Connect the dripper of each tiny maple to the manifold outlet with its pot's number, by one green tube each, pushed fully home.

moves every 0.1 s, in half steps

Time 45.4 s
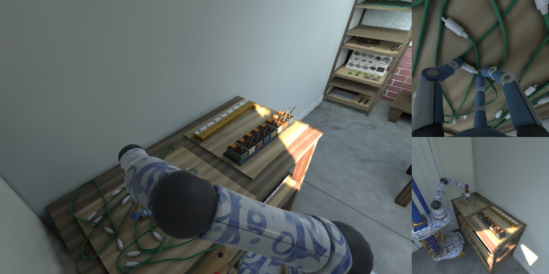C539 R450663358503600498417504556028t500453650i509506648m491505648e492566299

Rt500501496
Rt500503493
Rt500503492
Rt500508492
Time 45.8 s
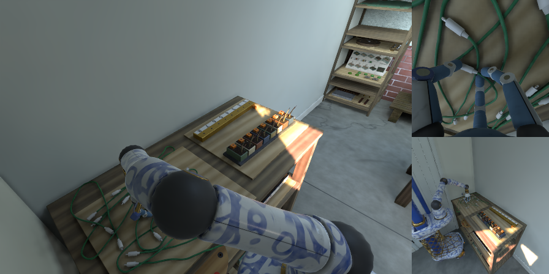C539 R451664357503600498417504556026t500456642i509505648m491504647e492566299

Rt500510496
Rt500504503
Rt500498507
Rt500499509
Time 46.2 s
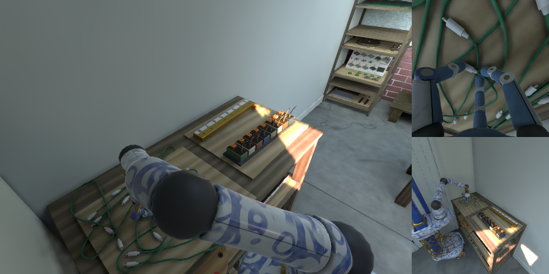C539 R451663357503600498417504556022t500461645i509504648m491503647e492566299

Rt500499508
Rt500494507
Rt500489504
Rt500486499
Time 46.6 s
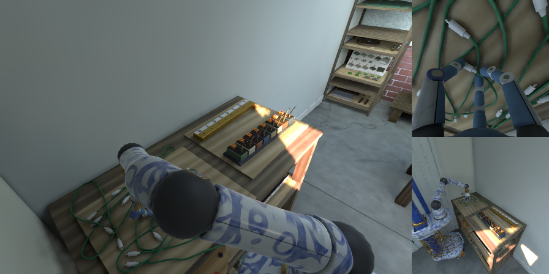C539 R451662357504600497417505556024t500457652i509503647m491502647e492565299

R500514502t500487493
Rt500487491
Rt500492490
Rt500507497
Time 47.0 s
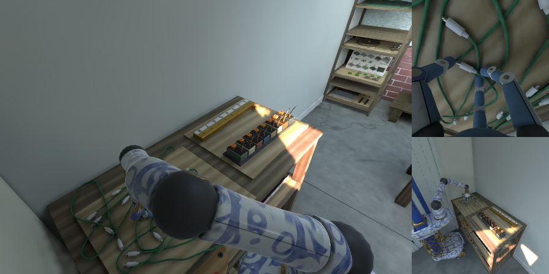C539 R451664357503600498417504556034t500443641i509504647m491503647e492566299

Rt500513503
Rt500512505
Rt500506504
Rt500507503
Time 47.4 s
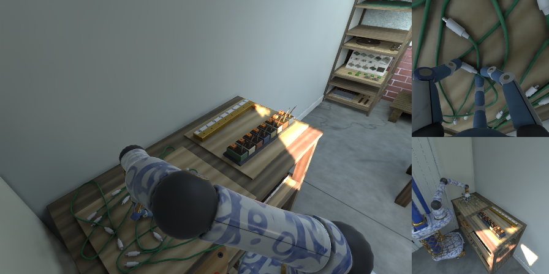C539 R451663357503600498417504556027t500454646i509504647m491503647e492566299

Rt500510502i497499498
Rt500513501
Rt500514499
Rt500514497m503499498
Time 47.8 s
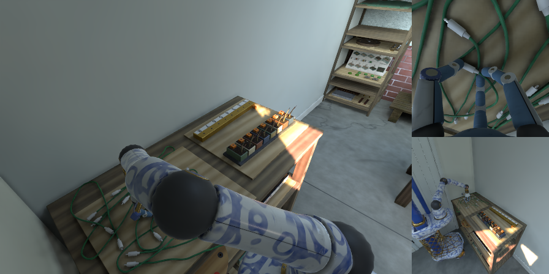C539 R451663357503600498417504556026t500458648i509506648m492505648e492566299

Rt500513495
Rt500511494
Rt500507494
Rt500502496
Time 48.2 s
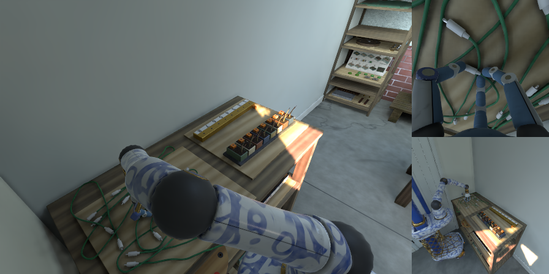C539 R451664357503600498417504556023t500463643i509507648m491506647e492566299

Rt500498499
Rt500491504
Rt500487506
Rt500488507
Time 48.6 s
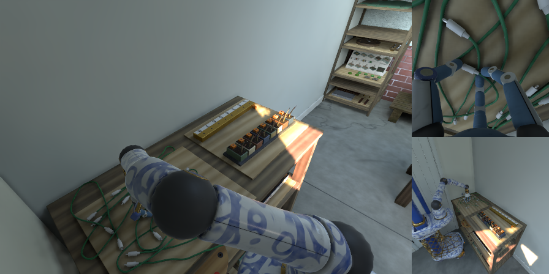C539 R451664358503600498417504556029t500452647i509505647m491504647e492566299

Rt500496503
Rt500503500
Rt500506497
Rt500507496
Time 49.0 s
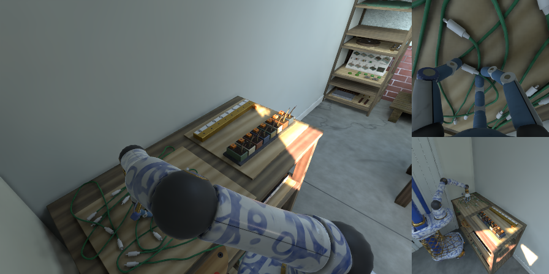C539 R451664357503600498417504556028t500453648i509504647m491503647e492566299

Rt500510494
Rt500508495
Rt500507497
Rt500504501
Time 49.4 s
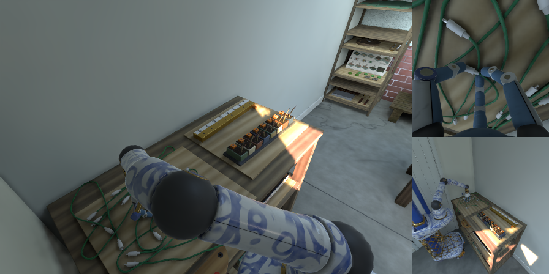C539 R451664357503600498417504556021t500463642i509505647m491504647e492566299

Rt500509505i505504500m495505500
R500498500t500506505i523514499m477515499
R500496502t500506503i526516497m474517497
R498498502t500504501i516509499m484510499
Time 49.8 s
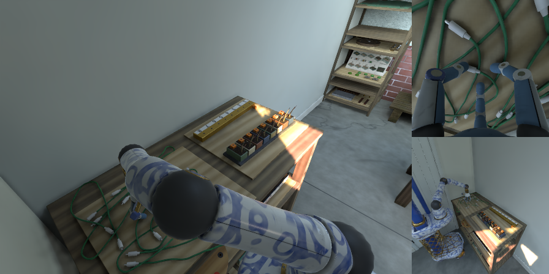C539 R451662357503600498417504556050t500467648i529517646m471517645e492565299

R498498502t500504500i504502500m496502500
R500494502i497498501m502498501
R500488502m503498501
R500472500t500501499e505492494
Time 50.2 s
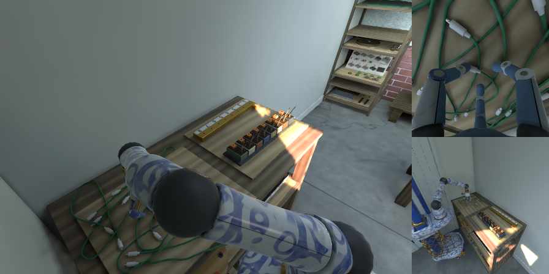C539 R451660358503600498417504556047t500470648i528516646m471517646e493564299

R500454500500502500500t500498499e509486491
R489440507502518500500
R475436518504540500500
R460452527506562499500
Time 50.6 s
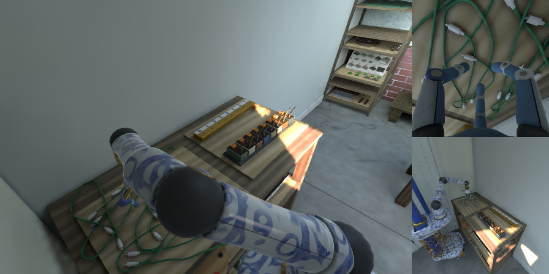C539 R447648360503600499430502571048t500468647i528516646m472516646e494563298

R451476532508576499500
R447494537510584499500e466558521
R445502537510584501500e468562527
R445508537510584505500e473560534
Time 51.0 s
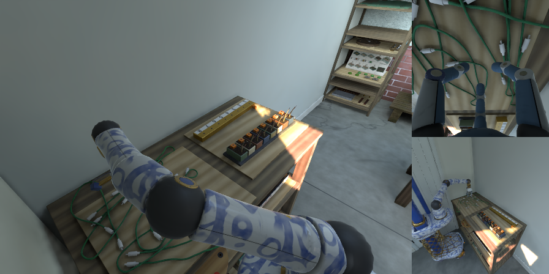C539 R437647366504600504475498597048t500468647i528516646m472516646e487573303

R447516537510584505500e477560542
R453530532510574505500e479560542
R460546527509562507500e483556536
R471544518506546505500
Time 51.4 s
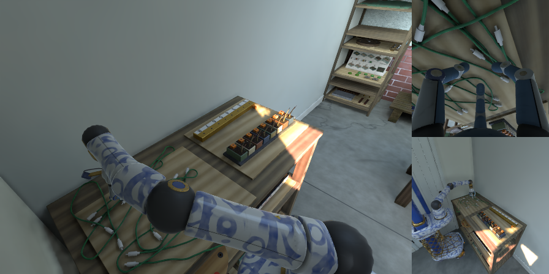C539 R427654374505600509533490594048t500468647i528516646m472516646e483586312

R481532514504528504500
R491516507502514504500
hold
R500500500
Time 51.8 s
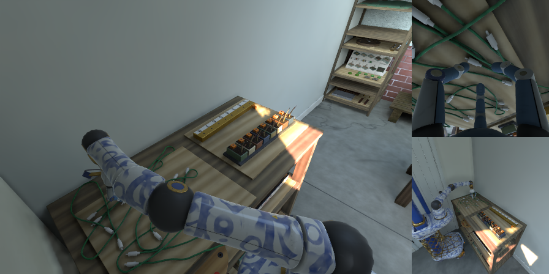C539 R425657375505599509542489590048t500468647i528516646m472516646e482590315

hold
Rt500494500i495497500m505497500
Rt500485500i487493500m513492500
hold
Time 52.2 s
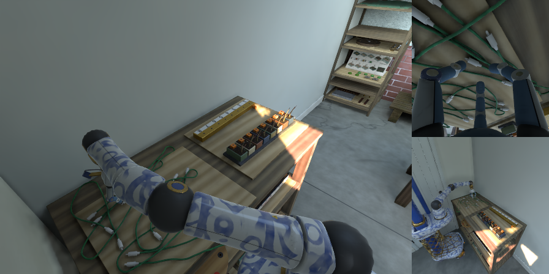C539 R425657375504599510542490590045t500462647i523513647m477514647e482590314

hold
hold
hold
hold
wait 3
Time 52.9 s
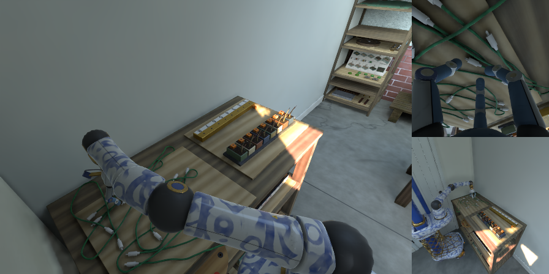C539 R425657375504599510542490590038t500453647i515509646m485508646e482590314

R501512512496502502500
R504524522492502503500
R504524520
R503516508
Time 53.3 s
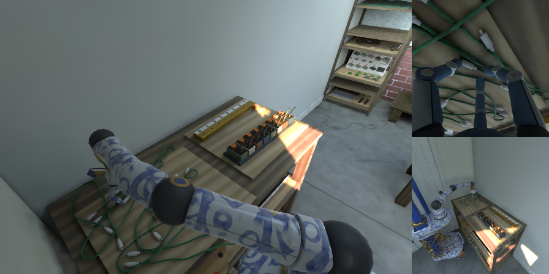C539 R425661378503600506543493590038t500453647i515509646m485508646e483592319

R500510500
R500508498
R498508496
R498510496t500499499
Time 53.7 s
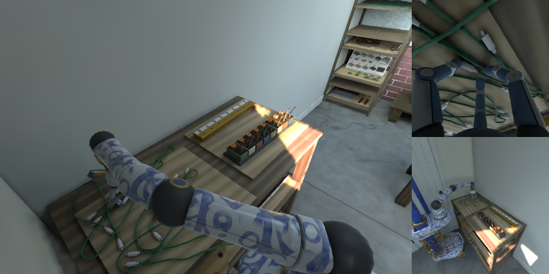C539 R425663378503600506543493590038t500453647i515509646m485508646e483593319

hold
R502506500
Rt500501500
Rt500502501
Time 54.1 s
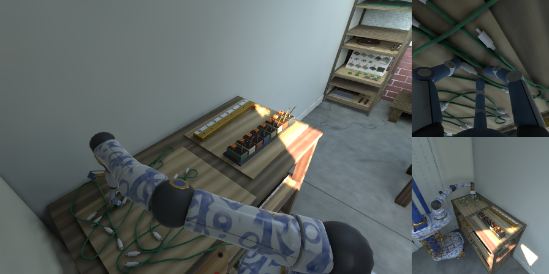C539 R425663377503600506543493590039t500452646i515509646m485508646e483593318

Rt500503502
Rt500504502
Rt500505502
hold
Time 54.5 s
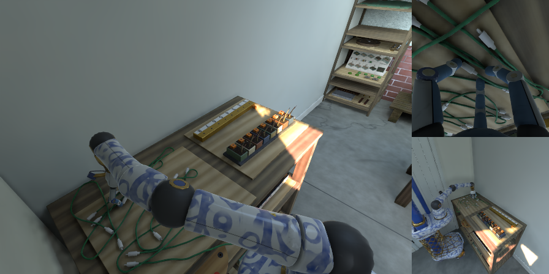C539 R425663377503600506543494590038t500453648i515510646m485508646e483593318

Rt500504499
Rt500504497i494495500m507496500
Rt500503496
Rt500502497i494495500
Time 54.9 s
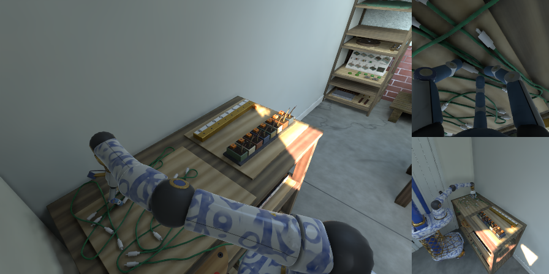C539 R425663378502600506543494590032t500455645i513508648m490505647e483593318

Rt500500498
Rt500498501m501500500
Rt500497503
Rt500497505
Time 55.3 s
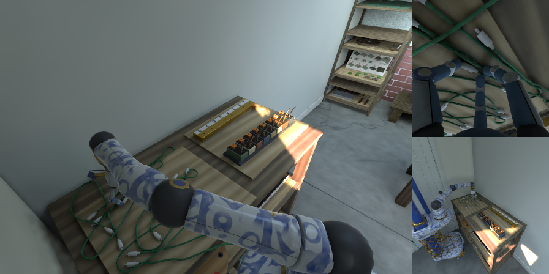C539 R425663378502600507543493590031t500453646i513507648m492505647e483593318

R502508498t500497505
Rt500499503
Rt500503500
Rt500506497
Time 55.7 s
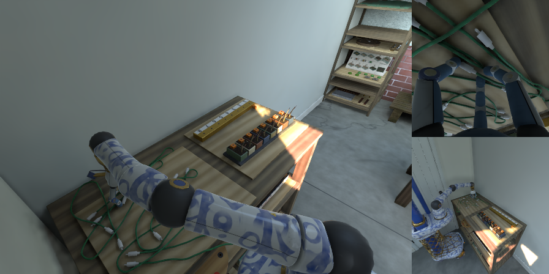C539 R425663378502600506543493590033t500451649i513508648m492505647e483593318

Rt500508493
Rt500505492
Rt500503494
Rt500498500
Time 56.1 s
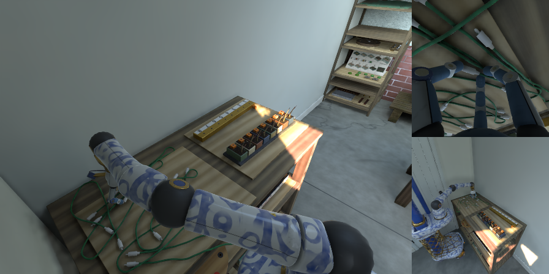C539 R425663378503600507543493590028t500458641i513508648m492505647e483593318

Rt500495506
Rt500494507
Rt500497504
Rt500501500
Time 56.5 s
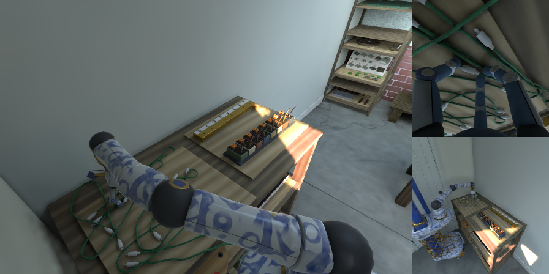C539 R425663378503600507542493590032t500452648i513508648m492505647e482593318

Rt500501499
Rt500501499
hold
Rt500514500i507504500m490506501
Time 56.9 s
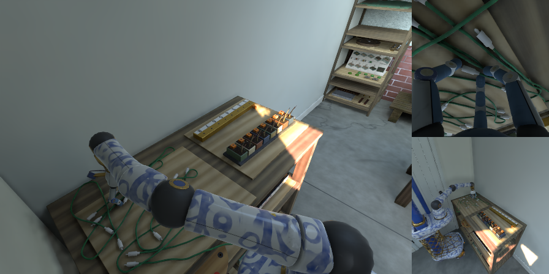C539 R425663378503600507542493590031t500454647i513508648m491505647e482593318

R502504498t500515500i519511498m480511500
R502502498i522512497
R500496500t500506499i518510497
Ri504502500
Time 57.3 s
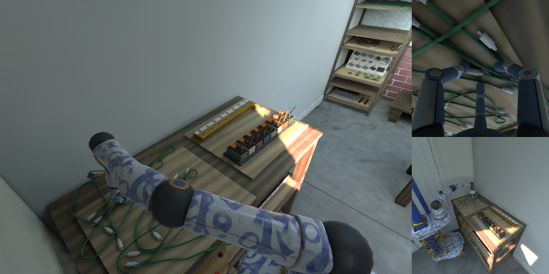C539 R425663377503600506542493590051t500468647i533519645m473516647e483593318

R502494500t500501500i497498502
R502492500t500499500i495497502
R504484500
R508480501
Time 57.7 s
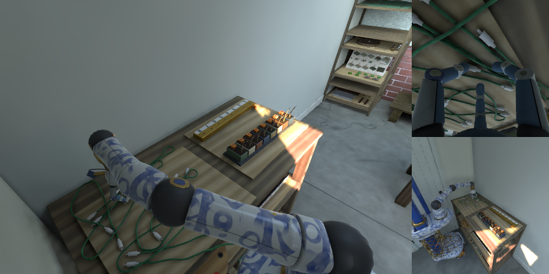C539 R425660377503600506543493590049t500468646i529516647m472516647e483592318

R510480501
R508482501
hold
hold
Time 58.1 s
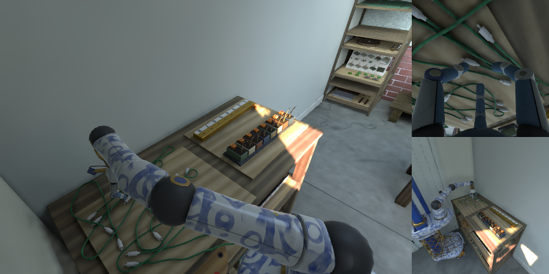C539 R427658378503600506542493590049t500468646i528516647m472516647e483589317

hold
Rt500486500i487492500m513492500
hold
Rt500489500
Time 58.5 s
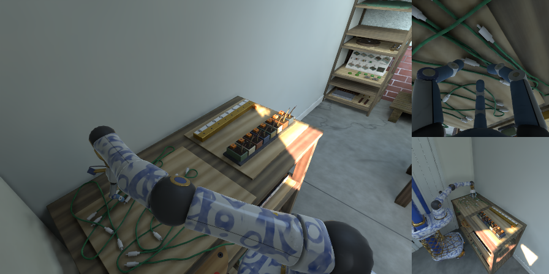C539 R427658378503600506542493590041t500456647i518510647m482510647e483589317

hold
hold
Ri499500500
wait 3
R502506502501494512500
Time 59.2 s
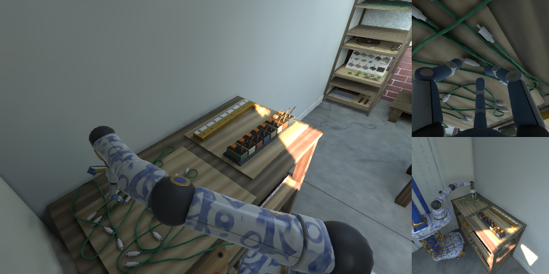C539 R427658378502600506542493590038t500454647i515509647m485508647e483589317

R504514504504488522500
R506514503506486524500e502470456
R504514504506486522500e501478468
R504514504
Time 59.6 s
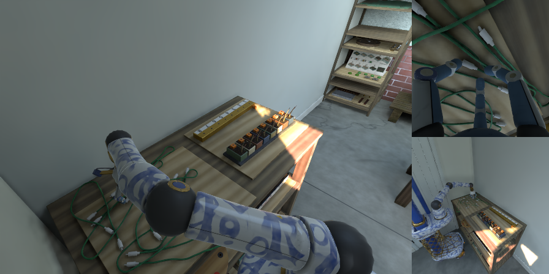C539 R427661379487599509535496594038t500454647i515509647m485508647e484584309

R504512504
R500508500
R498506498
R498506496
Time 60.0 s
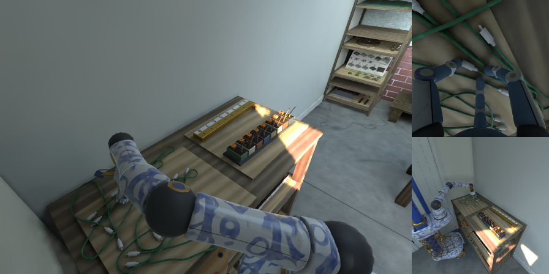C539 R427663379485598509534497594038t500453646i515509647m485508647e484584309

R498508496t500499500
hold
R500504500
Rt500501501
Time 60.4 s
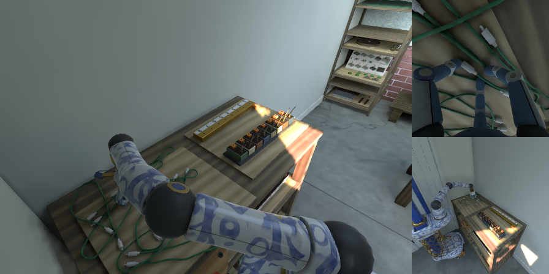C539 R427663378485598509534497594039t500452646i515509647m485508647e484584309

Rt500502501
Rt500503501
Rt500504501
Rt500502500i494496500m507497500
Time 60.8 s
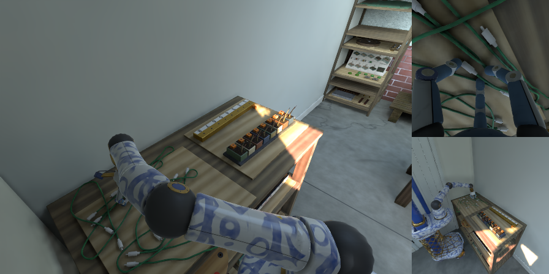C539 R427663378485598509534497594038t500453648i515509647m485508647e484584309

Rt500502499
Rt500502498
Rt500502497
hold
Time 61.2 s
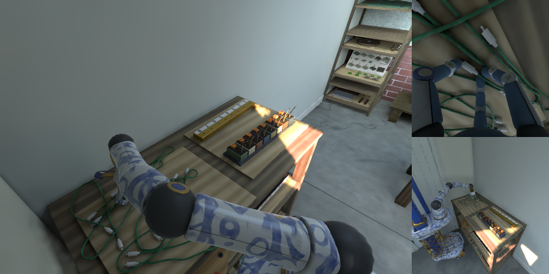C539 R427664378485598509534497594028t500454645i509505647m491506647e483584309

Rt500502500
Rt500501502
Rt500501504
hold
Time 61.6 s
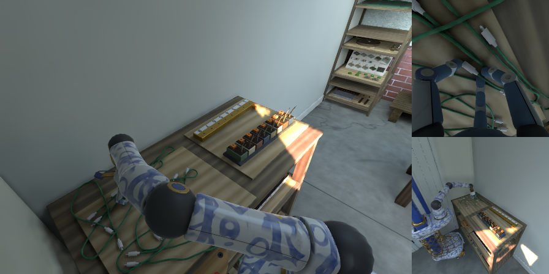C539 R427663378485598509534497594028t500454648i509505647m492505647e483584308

hold
hold
Rt500501499
Rt500500497
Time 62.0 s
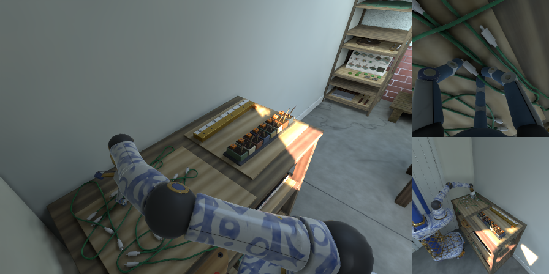C539 R427664378485598509534497594028t500454648i509505647m492506647e483584309

R500502502498498502500t500497498
R502500504483494511500t500497498
R506498505464492523500t500499500
R507498509449488532500m500499500
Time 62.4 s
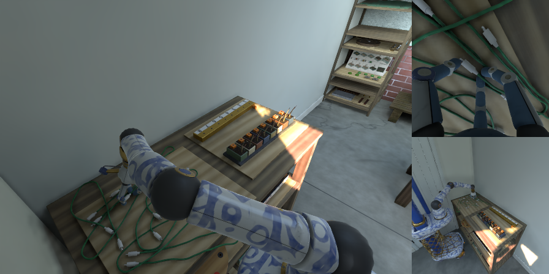C539 R427664379477597496530511595030t500451646i509505647m492505647e485581315

R505500510439482539500t500502501e533510626
R505502510437478541500
R505504512441478539500
R505502508453482532500m499501500
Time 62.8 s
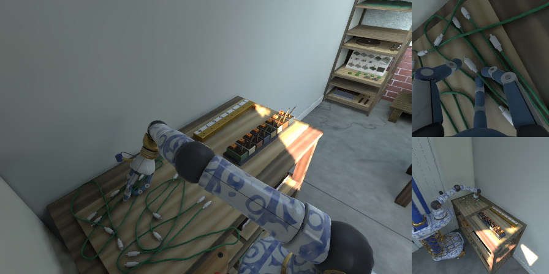C539 R428663380455574450506558581027t500453647i509505647m492503646e493587341

R502504506466486523500
R500504502479492514500
R500504500487496509500m500503501
hold
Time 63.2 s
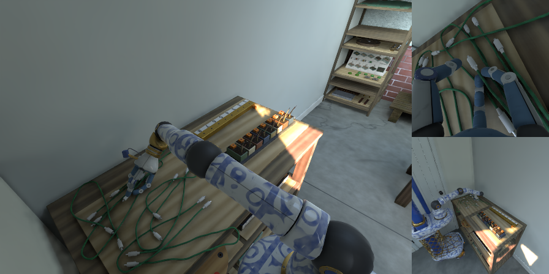C539 R428663380452563439496568573027t500453647i509505647m492502645e498596352

hold
hold
Ri499500500
R494504495500506500500
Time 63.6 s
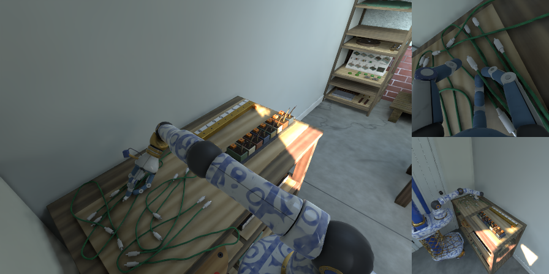C539 R428663380452562439496569573027t500453647i509505647m492502646e498596353

R489504493500516500500
R485504489500520502500
R483504489498520502500
R487506489498514500500
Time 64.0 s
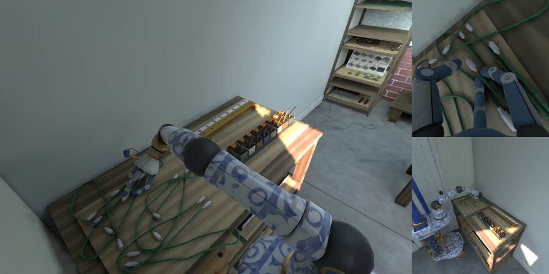C539 R427662380444562445505569573028t500453647i508505647m491503646e497590349

hold
R491506493500502502500
hold
hold
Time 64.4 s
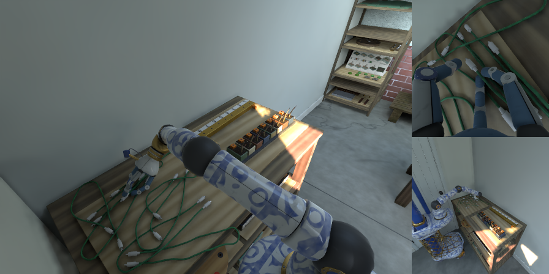C539 R427662380443563447508568573028t500453647i509505647m491504646e496589347

hold
Rt500507501
Rt500504502
Rt500504502
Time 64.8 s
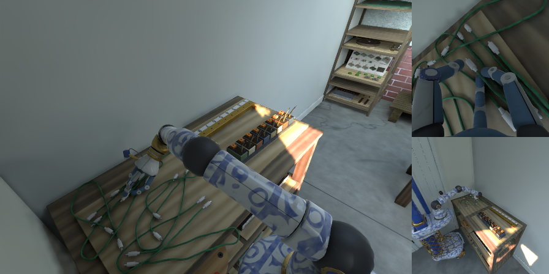C539 R427662380443563447508568573025t500458648i509505647m491504646e496589347

Rt500506501
Rt500507500
Rt500508500
Rt500508499
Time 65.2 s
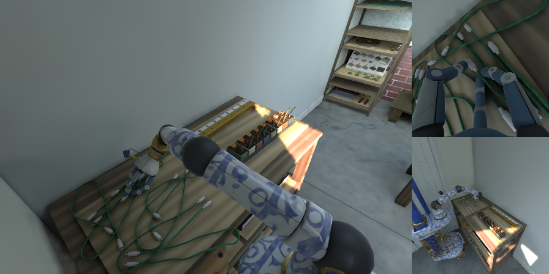C539 R427662380443563447508568573019t500466649i509505647m491504646e496588347

Rt500508499
Rt500508499
Rt500507499
Rt500507499
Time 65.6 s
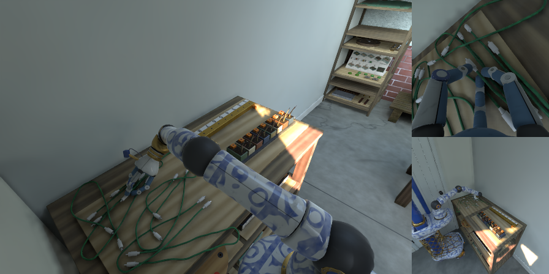C539 R427662380443563447508568573013t500475648i509505647m491504646e496588347

Rt500507499
Rt500504499i497498499m502500500
Rt500506499i495497499m504499500
Rt500505500i495497500
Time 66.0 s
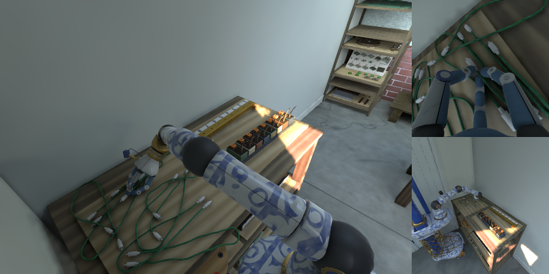C539 R427663380443563447508568573007t500483646i508504647m492503647e496589347

Rt500505500i495497499m501501500
Rt500505500i493496498
Rt500505500i497498498
Rt500506500
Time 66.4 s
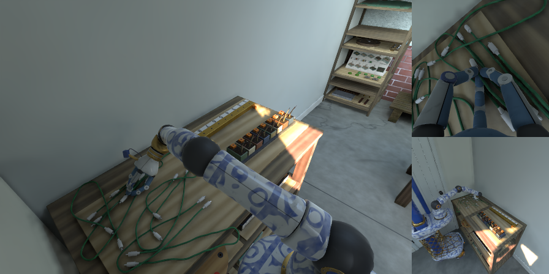C539 R426662380443563447507568573003t500487647i506504648m491503647e496589347

Rt500506499
Rt500507499
Rt500505497i493495496m506498497
Rt500509495i488492493m511495494
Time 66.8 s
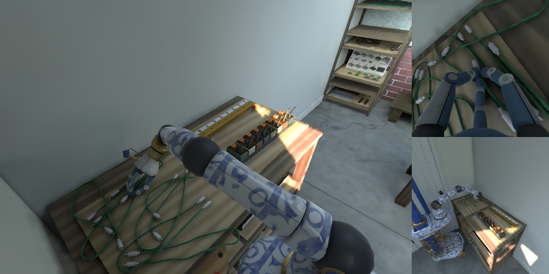C539 R426662379443563447507568573003t500489648i507505648m491504647e496589347

Rt500513493i483488489m516491490
hold
R493504493i483489489
R493502493
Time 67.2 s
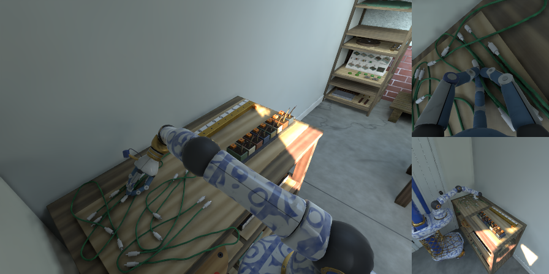C539 R426662379443563447507568573002t500489647i506504648m491503647e496589347

R493500493
R496496494
R498492496
R498488498
